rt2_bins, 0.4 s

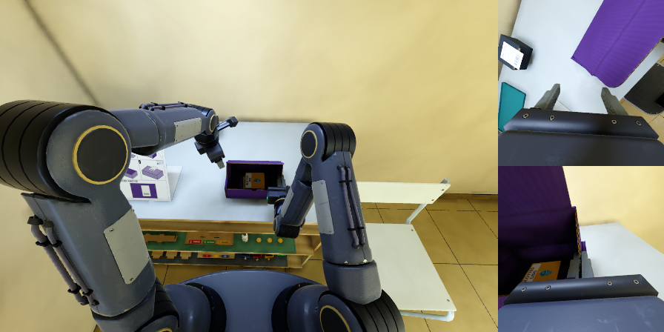R 517 -129 98, 98 -4 -17, -4 -100 -2, 2. L 526 116 224, 33 -4 -94, -86 -44 -28, 80. Base. Head 0 50. Camera 50 0 741, 64 0 -77, 0 -100 0

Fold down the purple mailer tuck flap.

0 128 128 128 128 128 128 255 139 120 139 142 148 78 70 128 128 128 128 128
